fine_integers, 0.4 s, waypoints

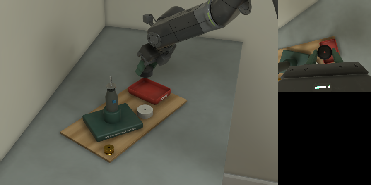R 619 -364 121, 41 -28 -87, -56 -83 0, 49. Camera 356 798 828, 20 -81 -56, -97 -24 0
61881,-36442,12140,27724,-8574,7339,4868

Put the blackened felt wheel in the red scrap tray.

61058,-38570,6800,27473,-8954,7316,4399
